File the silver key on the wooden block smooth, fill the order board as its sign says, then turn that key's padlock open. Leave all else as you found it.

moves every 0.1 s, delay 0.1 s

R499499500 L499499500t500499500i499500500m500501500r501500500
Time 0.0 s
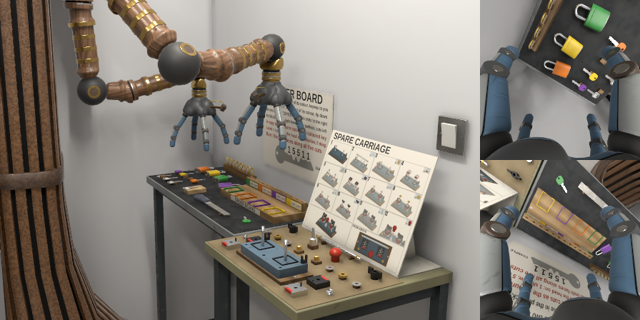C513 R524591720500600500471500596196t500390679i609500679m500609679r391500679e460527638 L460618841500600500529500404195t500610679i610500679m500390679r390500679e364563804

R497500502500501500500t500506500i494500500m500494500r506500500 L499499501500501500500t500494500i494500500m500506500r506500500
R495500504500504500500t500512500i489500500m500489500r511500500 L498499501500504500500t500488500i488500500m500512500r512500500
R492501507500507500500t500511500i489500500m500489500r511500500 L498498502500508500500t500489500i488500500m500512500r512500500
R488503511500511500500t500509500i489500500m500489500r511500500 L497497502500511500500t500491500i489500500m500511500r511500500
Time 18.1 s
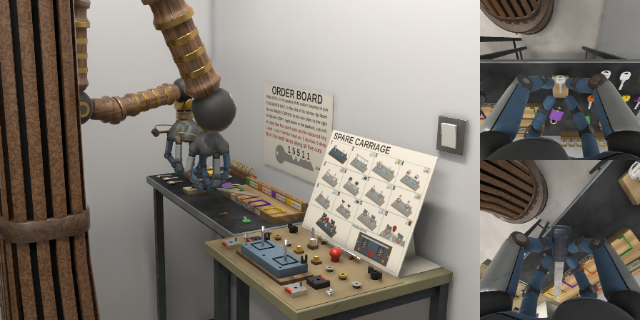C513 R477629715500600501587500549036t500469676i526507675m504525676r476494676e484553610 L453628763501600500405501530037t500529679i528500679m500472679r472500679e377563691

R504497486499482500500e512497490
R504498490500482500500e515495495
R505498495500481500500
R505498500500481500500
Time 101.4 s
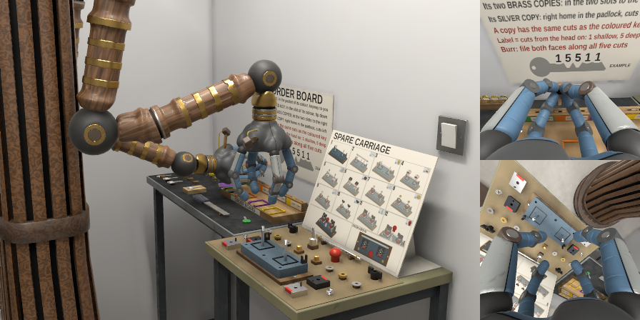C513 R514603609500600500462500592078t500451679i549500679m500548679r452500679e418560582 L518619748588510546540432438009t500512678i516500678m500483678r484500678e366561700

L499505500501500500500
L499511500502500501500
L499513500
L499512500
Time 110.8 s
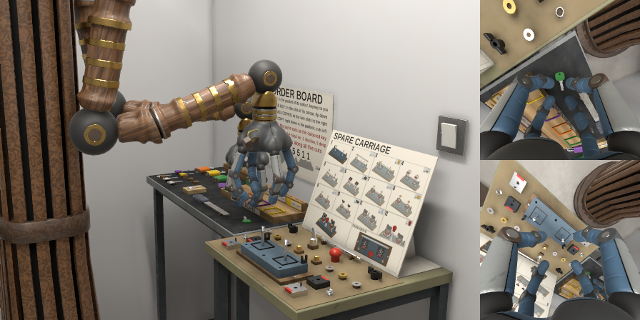C513 R515603609500600500462500592078t500451679i549500679m500548679r452500679e418560582 L505632686500600500431500428038t500529679i529500679m500471679r471500679e401562695

L498501495499490500500
L499500497499493500500
hold
hold
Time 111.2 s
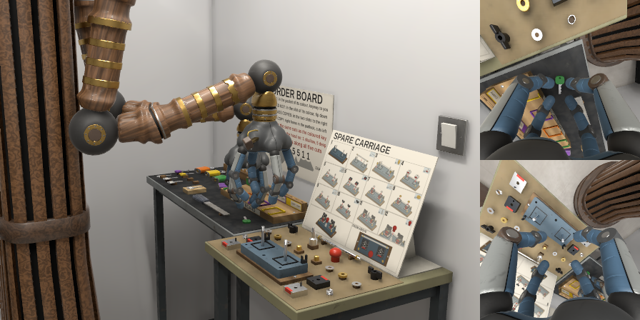C513 R515603609500600500462500592078t500451679i549500679m500548679r452500679e418560582 L505632684500600500439500420038t500529679i529500679m500471679r471500679e401562695

L499500500500500500500
hold
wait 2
L498504500t500499500i497500499m500503499r503500499
L498509501t500496498i493500497m500508497r507500497
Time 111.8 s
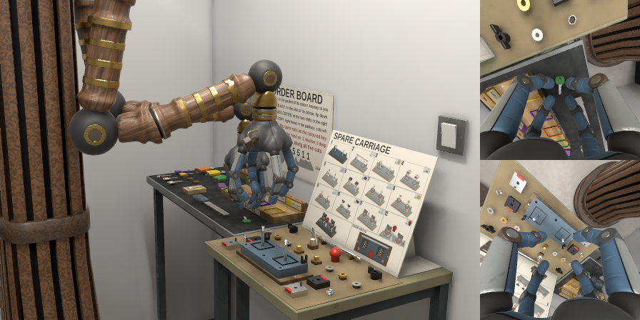C513 R515603609500600500462500592078t500451679i549500679m500548679r452500679e418560582 L505632684500600500439500420038t500529679i529500679m500471679r471500679e401562695

L499516501t500499500i498500499m500503499r502500499
L499521501i501500501m500499501r499500501
L499521500
L499517500m500497501
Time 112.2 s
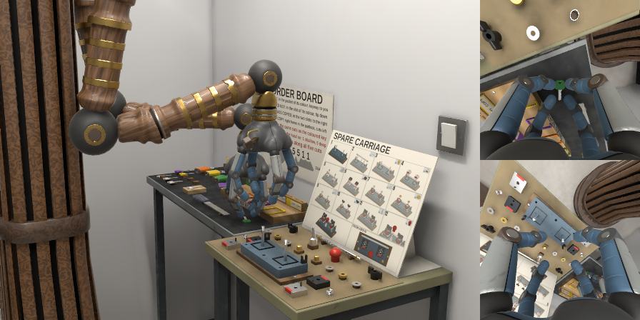C513 R515603609500600500462500592078t500451679i549500679m500548679r452500679e418560582 L505641684499600500439500420034t500528678i527500679m500473679r473500678e402562695

L499510500
L499505500
hold
L498500500
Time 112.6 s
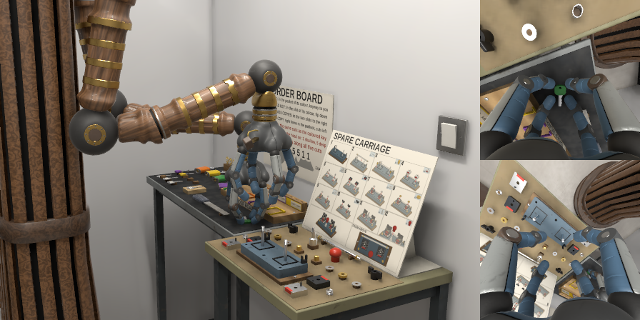C513 R515603609500600500462500592078t500451679i549500679m500548679r452500679e418560582 L505645684500600500439500420036t500528679i527500679m500472679r473500679e402562695

Lt500498500i497500500m500503500r503500500
Lt500496500i495500500m500505500r505500500
Lt500496500r505500500
Lt500496500i494500500m500505500r505500500
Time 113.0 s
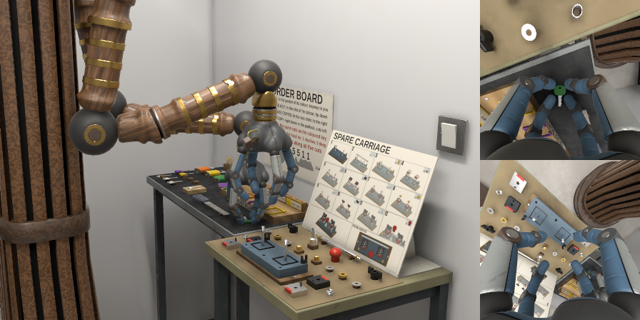C513 R515603609500600500462500592078t500451679i549500679m500548679r452500679e418560582 L505645684500600500439500420030t500525679i525500679m500475679r476500679e402562695

Lt500496500i494500500m500505500r505500500
Lt500496500i494500500m500505500r505500500
Lt500496500i493500499m500506499r503500499
Lt500496500i498500499m500500499r501500499
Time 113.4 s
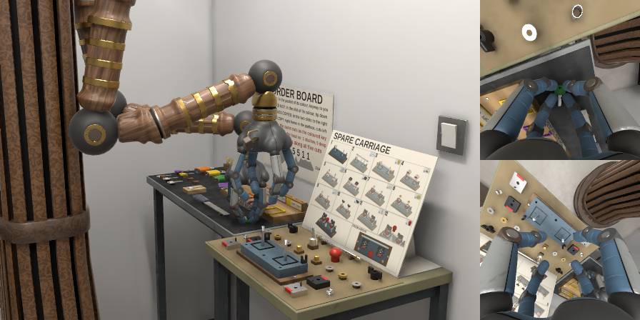C513 R515603609500600500462500592078t500451679i549500679m500548679r452500679e418560582 L505644684500600500439500420021t500521679i521500680m500479680r480500680e402562695

Lt500495500
Lt500498498i492500496m500506497r507500497
Lt500497497i488500495m500511496r510500496
hold
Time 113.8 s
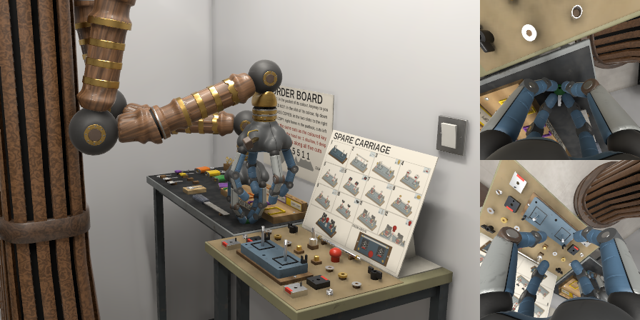C513 R515603609500600500462500592078t500451679i549500679m500548679r452500679e418560582 L505644684500600500439500420014t500517677i517500678m500483678r483500678e402562695

Lt500498499m500507497
Lt500498499i492500495m500507496r508499496
Lt500498499i491499495m500508496r509499495
Lt500497499i489499494m500509495r510499495
Li488499494m500510495r511499494
L498499500t500496498i487499493m500511494r512499493
L498496500t500495497i486499492m500512493r514499492
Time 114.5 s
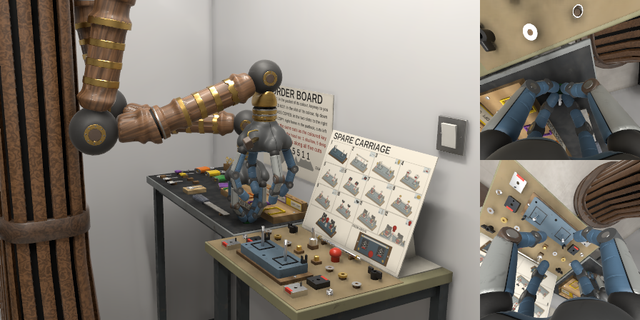C513 R515603609500600500462500592078t500451679i549500679m500548679r452500679e418560582 L505644684500600500439500420010t500515676i516501678m500484678r484501678e402562695

L499490501500501500500i485499491m500513492r515499492
L499485503500504500500i486499492m500512493r513499493
L499485506500509500500
L499487509500512500500i485499492m500513493r514499492
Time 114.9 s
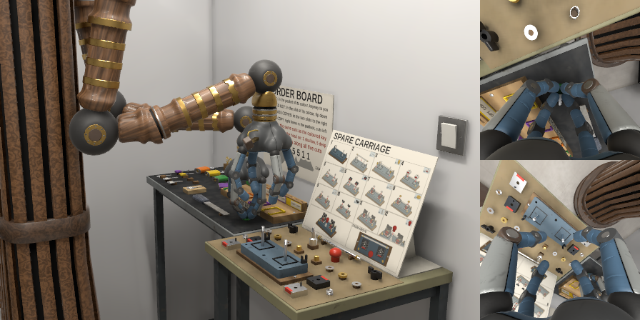C513 R515603609500600500462500592078t500451679i549500679m500548679r452500679e418560582 L505640685500600500436500423010t500515677i516501678m500485678r484501678e401562695

L500488511500515500500t500493496i483499490m500515491r516499491
L500489512500518500500t500492495i481499489m500517490r518499489
L499490512500519500500t500491495i480499488m500517489r519498489
L499490512500518500500
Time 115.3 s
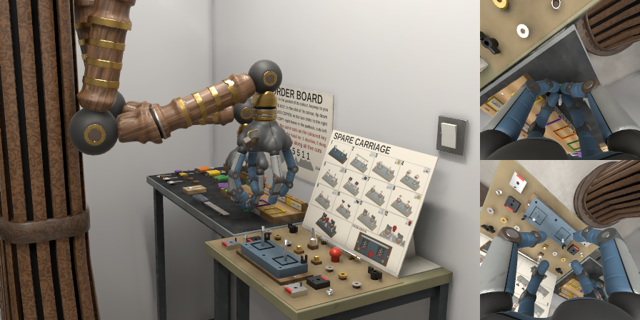C513 R515603609500600500462500592078t500451679i549500679m500548679r452500679e418560582 L505635689500600500421500438010t500515677i516501678m500485678r484502678e401562695

L499490513501518500500
L499490513501518500500
L499490512500518500500
L499490512500518500500
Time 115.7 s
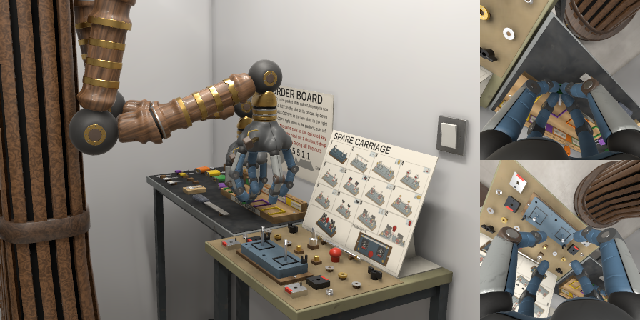C513 R515603609500600500462500592078t500451679i549500679m500548679r452500679e418560582 L505630695500600500406500466010t500515677i516501679m500485678r484501678e401562696

L499490513500518500500
L499490512500518500500
L500490512500519500500
L500490512501519500500
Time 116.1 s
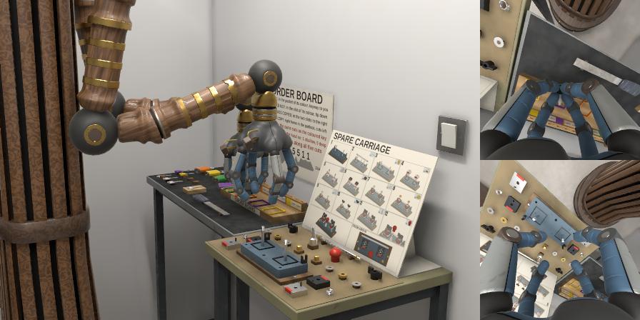C513 R515603609500600500462500592078t500451679i549500679m500548679r452500679e418560582 L505627700500600499400500490010t500515677i516501679m500485678r484501678e401562696

L499490513501518500500
L499490512500518501500
L499490512501518501500
L500491513502518500500
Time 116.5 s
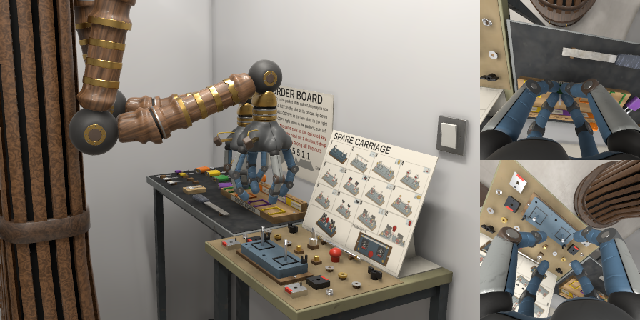C513 R515603609500600500462500592078t500451679i549500679m500548679r452500679e418560582 L505623706500600500402500519010t500515677i516501679m500485678r484501678e402562697

L499493512503517501500
L499495512505516502500
L499497512507516503500
L499499511508516504500
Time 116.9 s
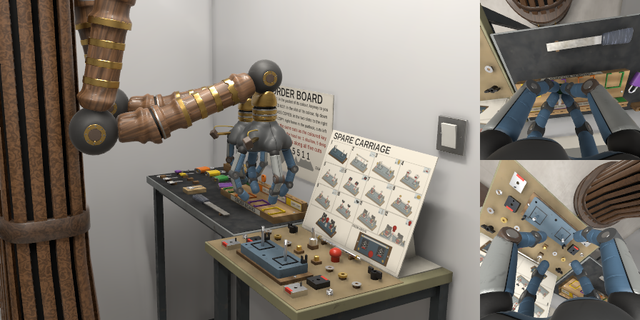C513 R515603609500600500462500592078t500451679i549500679m500548679r452500679e418560582 L506620712499600506412496547010t500515677i516501679m500485678r484501678e404562698

L500500511509516504500
L500500511510516504500
L499499511510515504500
L499499511510514504500
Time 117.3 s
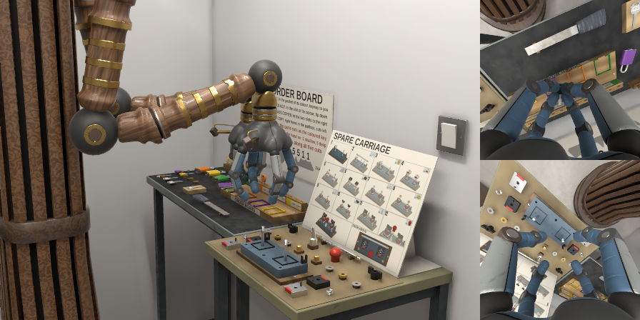C513 R515603609500600500462500592078t500451679i549500679m500548679r452500679e418560582 L506620717496598518424485564010t500515677i516501679m500485678r484501678e405561698

L499500511511514504500
L499500511512514504500
L499500510512513504500
L499500510513513504500
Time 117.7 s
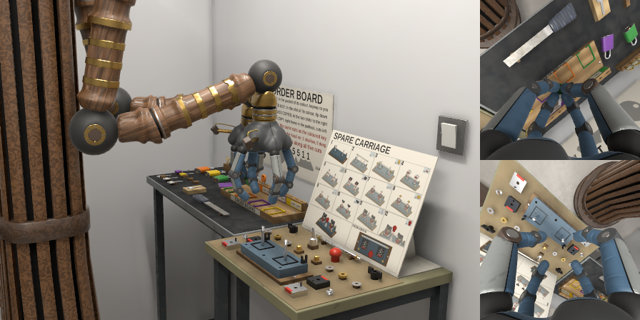C513 R515603609500600500462500592078t500451679i549500679m500548679r452500679e418560582 L506620723495594534441469575010t500515677i516501679m501485678r484501678e405561698

L499500511512513505500
L499500511512514504500
L499500511512514504500
L498500511512514504500
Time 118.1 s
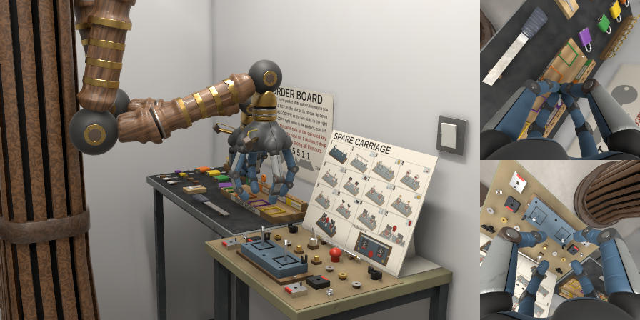C513 R515603609500600500462500592078t500451679i549500679m500548679r452500679e418560582 L506620729498585553462450578010t500515677i516502679m501485678r484501678e403562696

L498500510512514504500
L498501510512514504500
L498501511512514504500
L498500511512514504500
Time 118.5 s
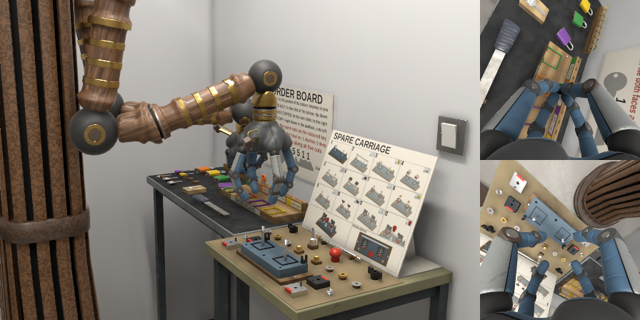C513 R515603609500600500462500592078t500451679i549500679m500548679r452500679e418560582 L506619734505574567483435574010t500515677i516502679m501485678r484501678e398562695

L498500511512514504500
L497501512512514503500
L497501512512514503500
L498501511512513504500
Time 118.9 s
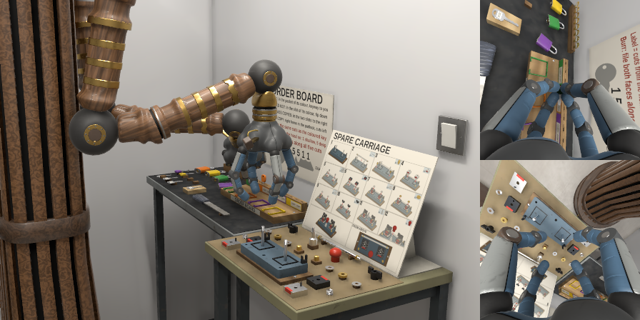C513 R515603609500600500462500592078t500451679i549500679m500548679r452500679e418560582 L506619739516562577502422563010t500515677i516502679m501485678r484501678e391563693

L498500512512513504500
L497501512512514504500
L498501512512515504500
L497501512511514504500
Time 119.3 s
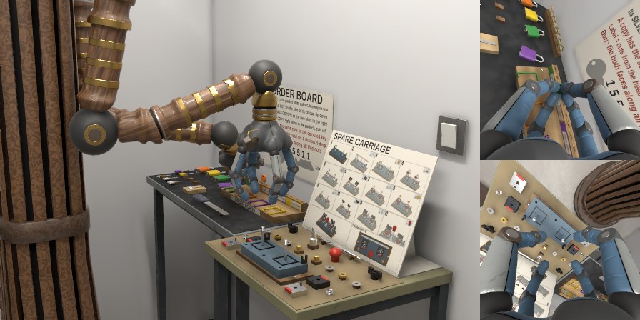C513 R515603609500600500462500592078t500451679i549500679m500548679r452500679e418560582 L507619745529550582520413546010t500515677i516502679m501485678r484501678e383563691

L497500512511514503500
L497501512512514503500
L497501512512514504500
L498500513512514504500
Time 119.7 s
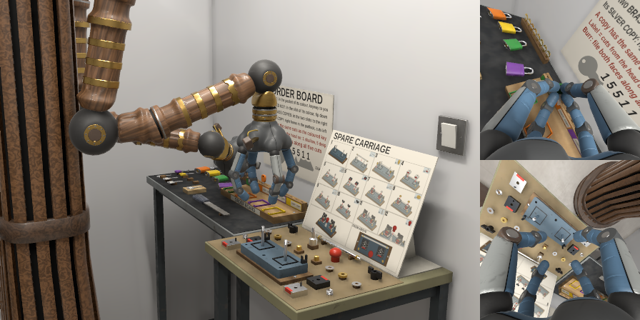C513 R515603609500600500462500592078t500451679i549500679m500548679r452500679e418560582 L507619750543538582533409525010t500515677i516502679m501485678r484501678e376563690

L498500513512514504500
L497500513511515504500
L497501513511515504500
L497500513512514503500
